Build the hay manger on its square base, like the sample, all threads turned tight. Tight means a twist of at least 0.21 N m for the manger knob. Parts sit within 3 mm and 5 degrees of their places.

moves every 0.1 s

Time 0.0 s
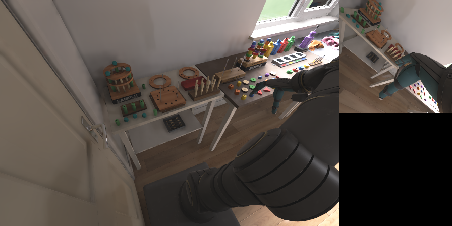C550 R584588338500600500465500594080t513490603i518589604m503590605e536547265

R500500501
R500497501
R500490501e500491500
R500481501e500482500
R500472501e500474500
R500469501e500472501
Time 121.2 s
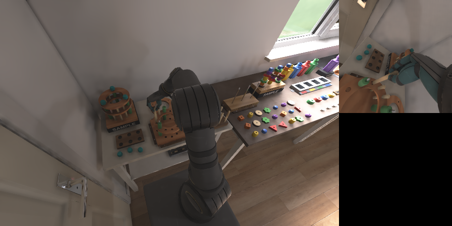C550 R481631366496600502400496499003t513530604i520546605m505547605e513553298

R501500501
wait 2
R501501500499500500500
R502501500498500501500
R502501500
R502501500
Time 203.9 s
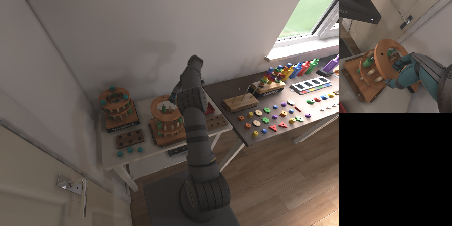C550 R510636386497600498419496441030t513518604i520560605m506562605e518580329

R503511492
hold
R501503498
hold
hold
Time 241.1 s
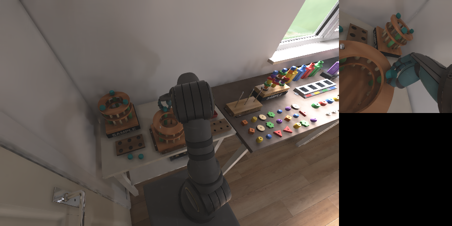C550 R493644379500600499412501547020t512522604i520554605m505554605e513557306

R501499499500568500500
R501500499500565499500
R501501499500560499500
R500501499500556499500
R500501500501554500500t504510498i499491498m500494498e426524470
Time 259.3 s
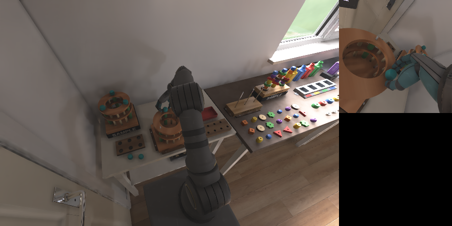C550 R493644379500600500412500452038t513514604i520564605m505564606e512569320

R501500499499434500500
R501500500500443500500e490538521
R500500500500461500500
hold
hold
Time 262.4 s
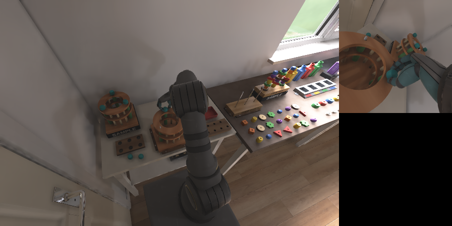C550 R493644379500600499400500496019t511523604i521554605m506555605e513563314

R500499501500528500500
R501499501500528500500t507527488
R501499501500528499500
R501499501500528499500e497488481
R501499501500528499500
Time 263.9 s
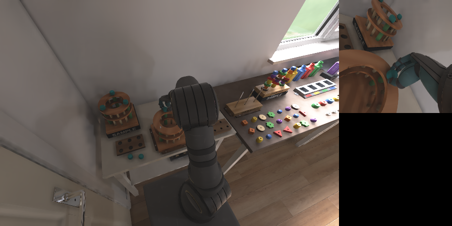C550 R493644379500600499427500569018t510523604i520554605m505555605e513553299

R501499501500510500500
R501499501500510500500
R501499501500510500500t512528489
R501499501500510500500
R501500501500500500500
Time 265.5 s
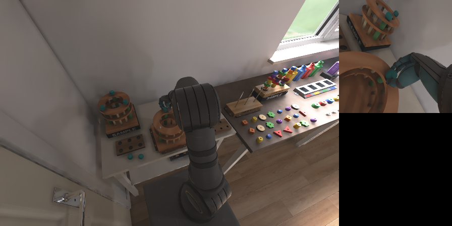C550 R493644379500600499431500573024t513520605i520557605m505556605e513553298

R499494499500500500500t501492500i500509500m500510500
R498486498500503500500t500495500i500505500
R495482494500501500500i500503500m500506500
R490484489500495500500t500497500i500503500m500503500
R483490482500488500500t500498500
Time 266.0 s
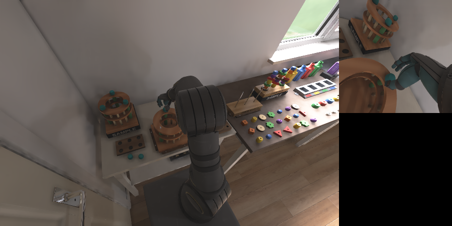C550 R492640377500600499431500573038t513514605i520564605m505565606e514551295

R477496475500482500500
R473500470500478500500
R471502468500476500500
R471503467500475500500
R471503468500475500500
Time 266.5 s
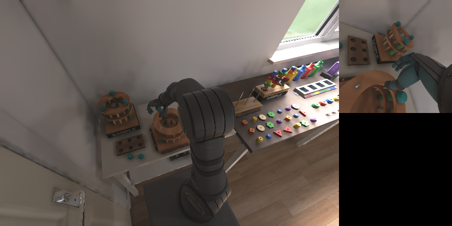C550 R480639364500600500411500546041t513513605i520566605m505566606e516549291

R471503467499475501500
R471503468499475501500
R471503468500476500500
R470503467500475500500
R470503467500476500500
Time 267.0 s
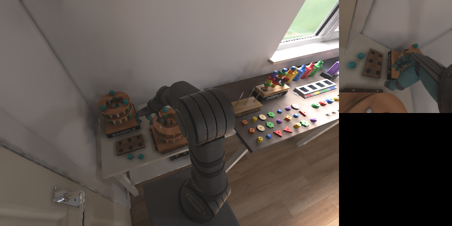C550 R468641351500600500401500513041t513513605i520566605m505566606e515549290

R470503467500475500500
R471503468500475500500
R472503469500475500500
R474504471499476501500
R476506474499476501500
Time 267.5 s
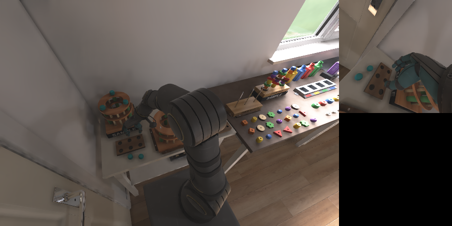C550 R457642339500600500402500482041t513513605i520566605m505566606e512550290

R480508478500476500500
R483509481500476500500e482508507
R484515481500479500500
R482524479500485500500
R482535481
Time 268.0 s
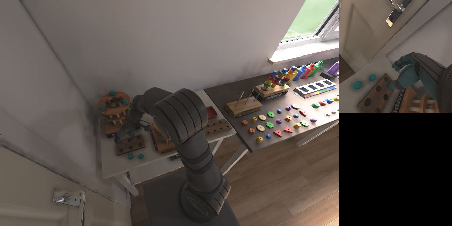C550 R449647330500600500412500452041t513513605i520566605m505566606e505553293

R485545484
R490552489
R495555494
R499550497
R501541499
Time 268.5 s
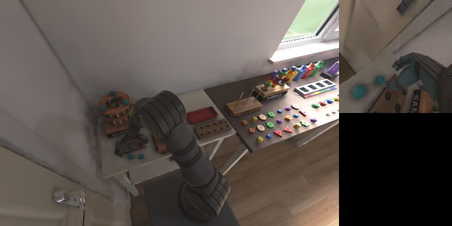C550 R445669325500600500413500450041t513513605i520566605m505566606e496561300

R501527500
R501514501
hold
hold
hold
R503507501t500503500i500497500m500497500
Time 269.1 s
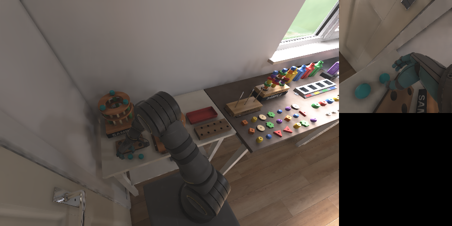C550 R445674325500600500413500450041t513513605i520566605m505566606e494564304

R505514501499499501500t500505499i500498499m500497499e493509506
R505520501t500502500i500498500m500498500e491513509
R503521501t500503500i500498500m500498500e491513509
R501516501500500500500t500499500i500499500m500499500e495510507
Rm501500500
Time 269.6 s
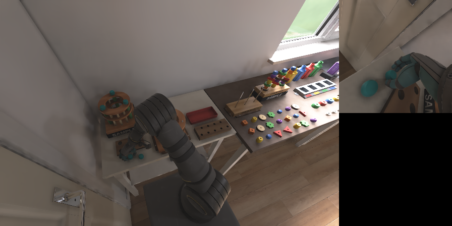C550 R446681325500600499414499449033t513516604i520563605m505563605e491569307

Rm500501500
Rt500502500i500498500m500497500
Rt500505500i500496500m500495500
Rm500495500
Rt500504500i500496500m500495500
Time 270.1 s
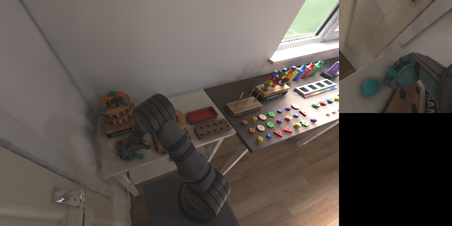C550 R446682325500600499414499450027t513519604i520560605m506559605e491569307

Rt500503500i500496500m500495500
Rt500503500i500496500m500495500
Rt499499500i500496500m500500499
Ri500496500m500501499
Rt500503499i499500500m500497499
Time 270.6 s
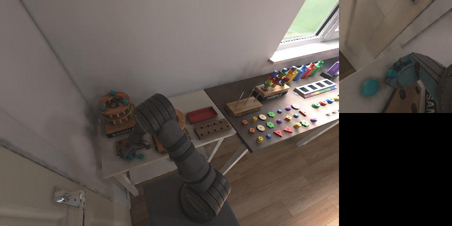C550 R446682325500600499414499450024t513519605i520555605m506556605e491569307

Rt501509498i500499499m500495499
Rt501508499
Rt501508499
Ri499497500
Rm499496499
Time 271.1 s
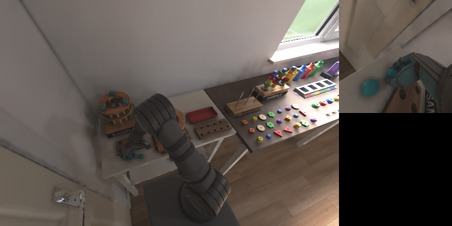C550 R446682325500600499414499450021t513521604i520556605m506554605e491569307

Rt500508498
Ri500497499m500495499
hold
R501496500m500495498
R501488500i499496499
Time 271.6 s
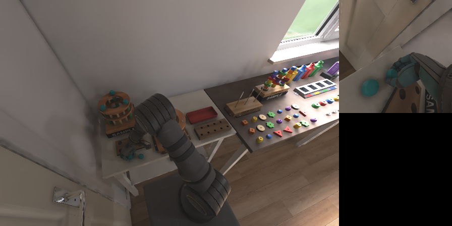C550 R446682325500600499414499450021t513521604i520555605m506554605e491569307

R501481500t501509498
R500478501
R500481500
hold
Rt500510498m500495498
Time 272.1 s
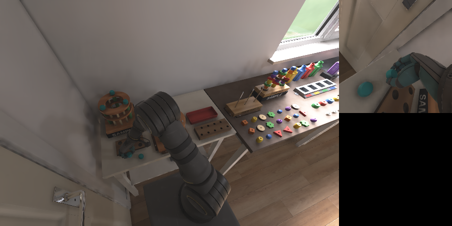C550 R446675325500600499414499450021t513521604i520555605m505554605e493565304

hold
hold
B499500500
B490500500
B475501500
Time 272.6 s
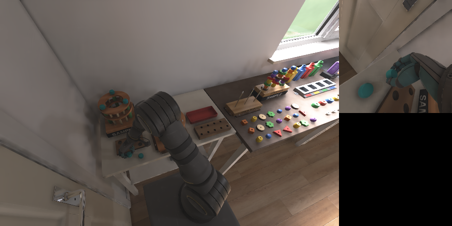C550 R446675325500600499414499450020t513521604i520555605m505554605e494564303

B460502500
B452502500
B452502500
B462502500
B479501500
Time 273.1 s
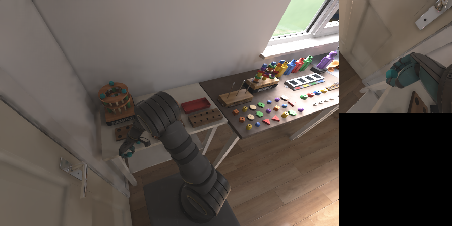C550 R446674326500600500414500450020t513521604i520555605m505554605e493565306

hold
hold
hold
hold
hold
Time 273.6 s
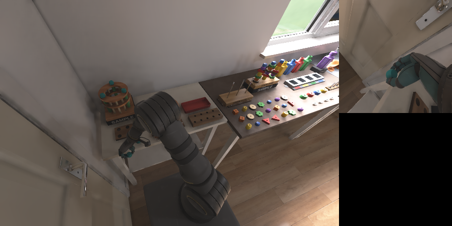C550 R446674325500600499414499450020t513521604i520555605m505554605e493565304

hold
R501498501
R501490500
R501479501
R503463503
R507449506
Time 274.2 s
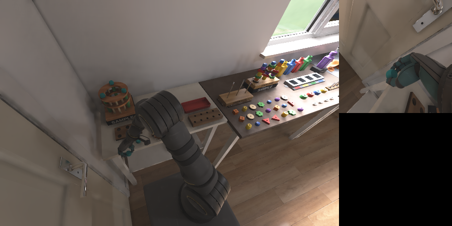C550 R446671325500600499414499450020t513521604i520555605m505554605e496562301

R516442514
R525443522
R536452532
R544463540
R550474545
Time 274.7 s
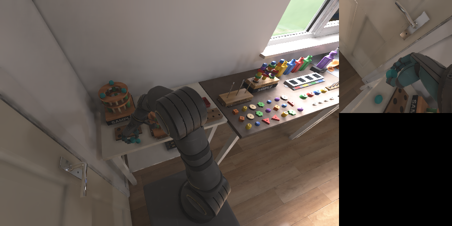C550 R456648335499600500414499450020t513521604i520555605m505554605e506554296

R553481548t499510498i500496499m500494498
R554485549e505507519
R554486549
R554486548
R554486548
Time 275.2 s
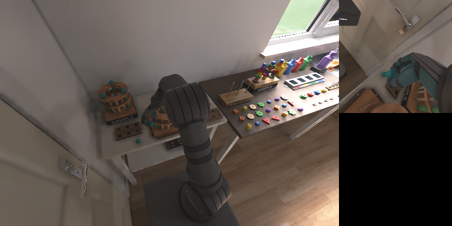C550 R475642353499600499414499450020t512521604i520555605m506554605e509556303

R554486548
R554487548
R553487548
R551488546
R544493539
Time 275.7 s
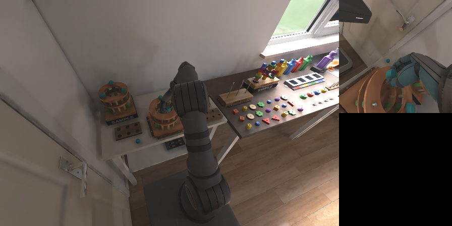C550 R499636374500600499414499450020t512521604i520555605m506554605e514565317

R535500531e511526526
R523510520
R512516511
R505514505
hold
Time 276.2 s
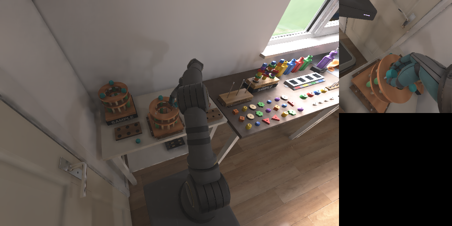C550 R509639383500600499414499450020t512521604i520555605m506554605e517573324

Rt501510497
hold
hold
R499502500
R499503500
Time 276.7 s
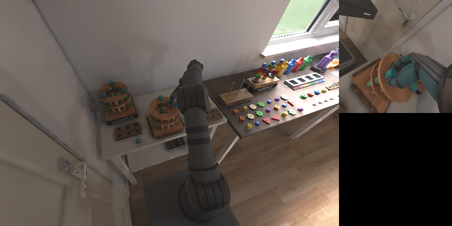C550 R509639383500600499414499450020t513522604i520555605m506554605e517573325

R499504500
R500504500
R500503500
R500503500
R500503500
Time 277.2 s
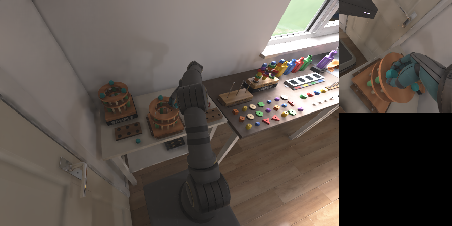C550 R508641383500600499414499450020t513522604i520555605m506554605e517574325

R500503500
Rt502510498m499493497
hold
hold
R500503500
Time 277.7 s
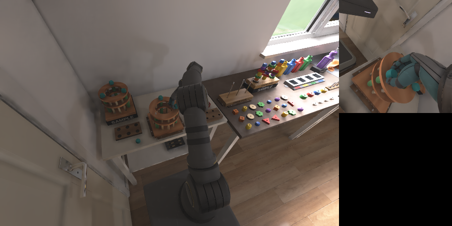C550 R508642383500600499414499450020t514521604i520555605m505553605e517574325

R500505500500502500500t500511498i499495499
R500505500500515500500
R500502500500531500500
R500500500500547500500t500512497
R500500500500558500500
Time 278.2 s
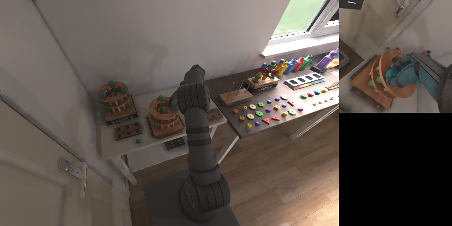C550 R508643383500600499405500468020t514521605i520554605m505552604e517569321

R500500500500565500500e494464460
R500500500500568500500
R500500499499568500500
R500500499499568500500
R500500499499568500500
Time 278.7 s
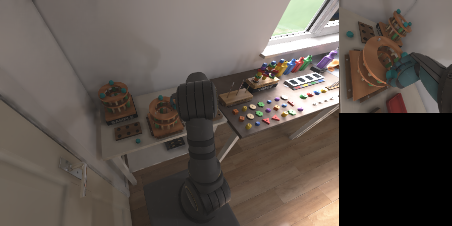C550 R508643383500600499416500555020t512521605i520554605m505552604e515556305

R500500499500568499500
R500501499500565499500e474493469
R499502499500561499500
R499502499500560499500
R498500500501561499500
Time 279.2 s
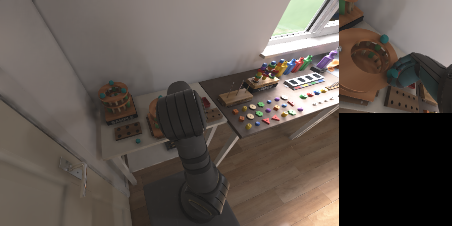C550 R509644383499600497502503600019t512523604i520556605m505554605e502554293

R497497501502563498500t503509498i499493498
R497496501502565498500
R497496502501567498500
R497497501500568498500e462583521
R498498501500569497500
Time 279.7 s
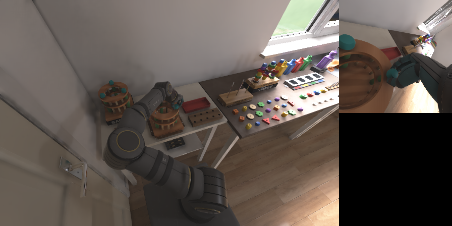C550 R509643383497600499580503560020t512522604i520555605m505554605e470585291

R499499501499569497500
R499500500499566498500
R499500500499559498500
R500499500499546498500t502505499i499497499m500496499
R500499500499529499500t500499500i500499500m500499500
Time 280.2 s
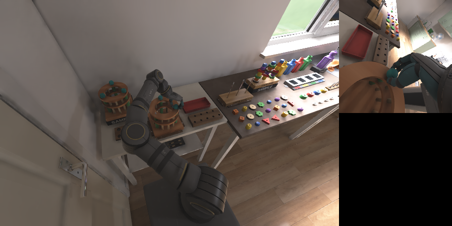C550 R508644383499600500597501477020t512522604i520556605m505554605e473599308

Ri500501500m500501500
R499499500499504500500t500498500i500501500m500501499
R499499500499491500500t500498500i500502500m500501499e495502494
R500500500499475500500t500497500i500502500m500502500
R500499500500457500500t500493500i500507500m500508500
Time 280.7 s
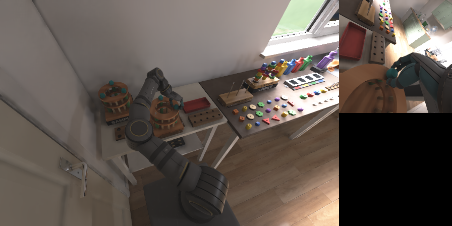C550 R508644383499600500597501474026t512520604i520559606m505557605e474600309

R500499500500443500500m500509499
R500499500500434500500t501496500i500504499m501506499e483473449
R501499499500429500500m501502500
R502500499501428499500
R502500499501429499500
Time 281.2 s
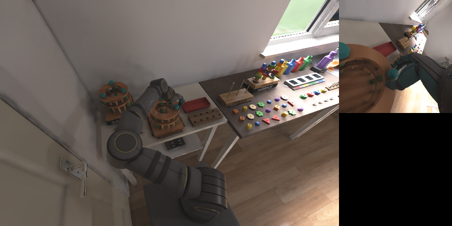C550 R508643383498600499580502559038t513514604i520565605m506565605e469586291

R502501500501432499500m500499500
R502502500501435500500
R502501500501438500500e604426516
R501497501502441501500
R499494501502443500500i500499501m500501501
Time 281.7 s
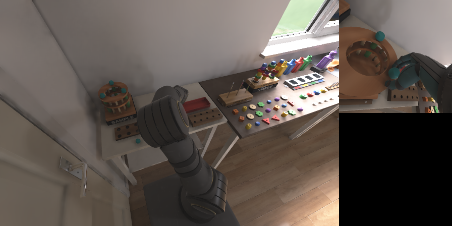C550 R509645382499600497503503600038t513514604i520565605m505564604e501555293

R499494502503442501500
R499494503503437501500e529503525
R500496503502432502500
R500498503501429502500
R500499502500427501500
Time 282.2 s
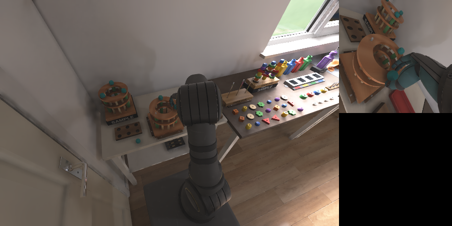C550 R508643383501600500424501565038t513514604i520564606m506565605e516555304

R501501500500427501500
R501501499500427501500
R502501499499427501500
R502501499499428501500e501546542
R501501500499428501500
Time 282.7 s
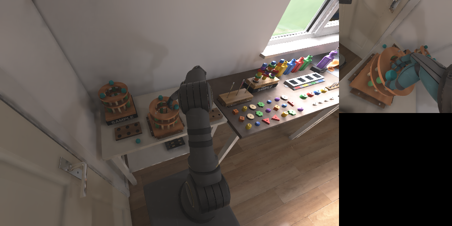C550 R508643383500600500402500478038t513514604i520564606m506565605e518570322

R500500500499431501500
R500500500500437500500
R500499500500449500500e499529515
R500499500500468500500
hold
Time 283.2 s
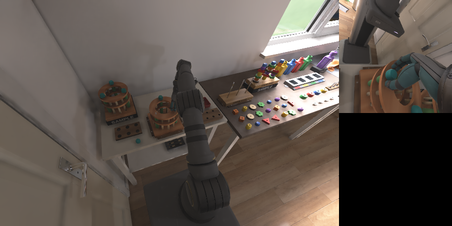C550 R508643383500600499459499409038t513514604i520564606m506565605e517584331

hold
hold
hold
R501500500500501500500t500504500i500494500m500495500
R502499501500502500500t500505500
R502499501500503500500i500493500m500494500
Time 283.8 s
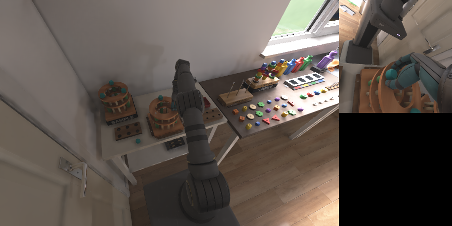C550 R509643383500600499462499408031t513517604i520560606m506561606e517585332

R502499501500504500500t500504501i500493500m500494500
R501500500500505500500t500504501i500493500m500494500
R501500500500505500500t500504500i500497500m500494500
R500500500500507500500t500504499i499499499m500499499
R500500500500511500500t500506498i499495498m500498498
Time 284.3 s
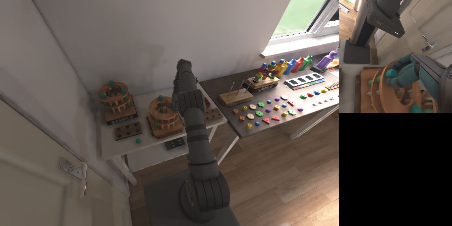C550 R509643383500600499457499410022t513520605i521555606m506555606e518584331

R500500500500523500500t501511497i499492498m500496498
R500499500500536500500t502514497i499491498m499493498
R500499500500550500500
R500499501500561500500t502513497
R500499501500567500500e502457468
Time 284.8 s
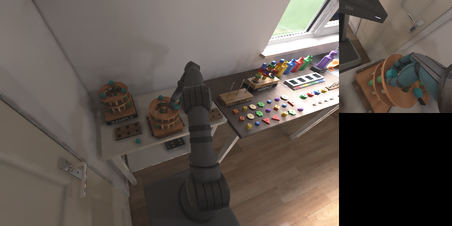C550 R509643383500600500417500444020t513522605i521554606m505555605e521574326

R500499501500570500500
R501499500500570500500
R501499500500570500500
R501499500499570500500
R501499500499570500500
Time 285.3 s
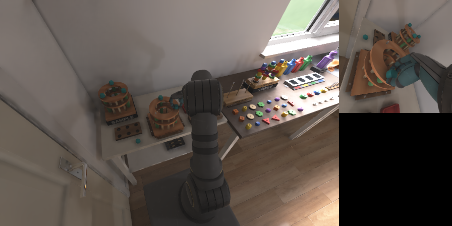C550 R509643383500600500404500529020t513521605i521553606m505554605e520558310

R501500500499570500500
R501500500500569499500
R501500499500563499500
R501500499500556499500e469497477
R501501500500550499500
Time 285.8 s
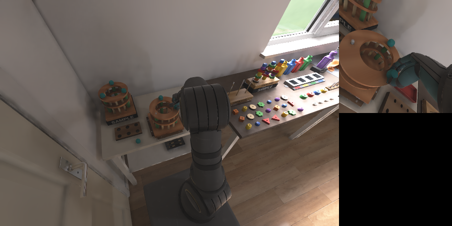C550 R509644383499600498476502597020t512522604i521554606m505555605e515551295

R500501501500551499500
R501500501500554498500
R500498501501559497500
R499497501501563497500
R499497501501567497500
